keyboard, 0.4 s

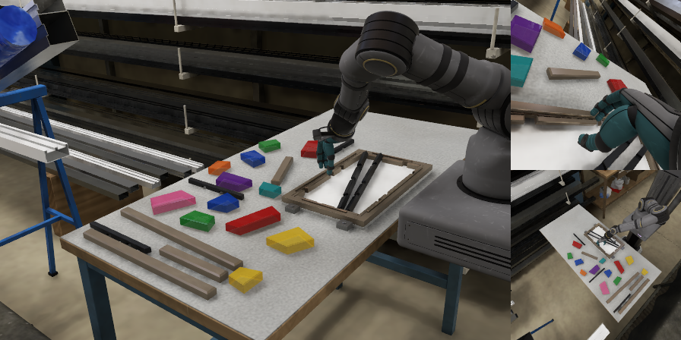R 157 521 1218, -3 100 -2, -23 1 97, 34, tips 13 16 104, 18 63 105, 4 63 105. Base. Camera 575, -2 39 92, 100 4 0

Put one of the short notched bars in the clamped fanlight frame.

> a28 r1 s2 e15 x1
